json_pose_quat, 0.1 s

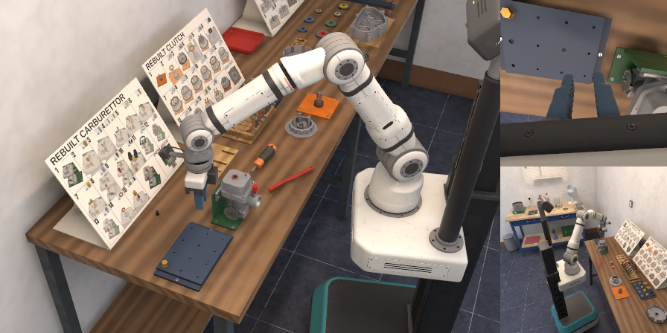R 574 223 1000, 0 0 -100, -3 -100 0, 22. Base. Camera 287 1340 2119, 11 -75 -66, -99 -14 0
{"arm": {"position": [0.574, 0.223, 1.000], "rotation": [0.001, 1.000, -0.015, -0.001], "gripper": 0.022}, "base": [0.000, 0.000, 0.000]}

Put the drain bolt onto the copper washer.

{"arm": {"position": [0.603, 0.265, 0.976], "rotation": [0.001, 1.000, 0.020, 0.003]}}
